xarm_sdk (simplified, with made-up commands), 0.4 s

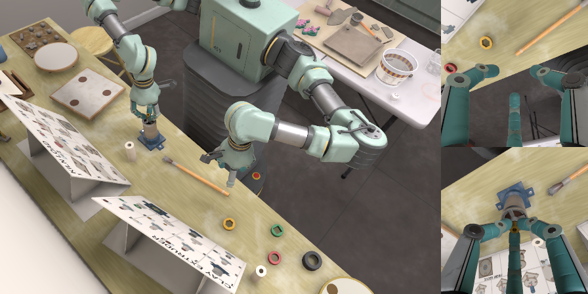R 418 -55 148, 0 0 -100, 82 57 0, 10, tips 0 -13 146, 11 6 147, -11 6 146. L 400 300 194, 0 0 -100, 8 -100 0, 52, tips 0 34 147, 29 -17 147, -30 -17 147. Base. Camera 807 523 989, -46 -32 -83, -68 73 10
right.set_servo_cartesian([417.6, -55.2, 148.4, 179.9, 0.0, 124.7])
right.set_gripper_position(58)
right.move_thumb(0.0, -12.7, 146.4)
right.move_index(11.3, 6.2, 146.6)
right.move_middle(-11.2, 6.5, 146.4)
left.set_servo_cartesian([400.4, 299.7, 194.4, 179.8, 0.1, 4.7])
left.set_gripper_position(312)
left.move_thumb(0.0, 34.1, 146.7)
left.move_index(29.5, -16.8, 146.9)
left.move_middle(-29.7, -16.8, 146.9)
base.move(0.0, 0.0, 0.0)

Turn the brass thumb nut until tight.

right.set_servo_cartesian([417.7, -55.5, 148.3, 180.0, 0.1, 72.6])
right.set_gripper_position(0)
right.move_thumb(0.0, -7.9, 144.3)
right.move_index(3.8, 2.1, 143.1)
right.move_middle(-5.6, 2.6, 142.9)
left.set_servo_cartesian([400.3, 299.6, 194.4, 179.9, 0.0, 4.7])
left.set_gripper_position(311)
left.move_thumb(0.0, 33.5, 146.6)
left.move_index(29.6, -16.8, 146.8)
left.move_middle(-29.9, -16.7, 146.9)
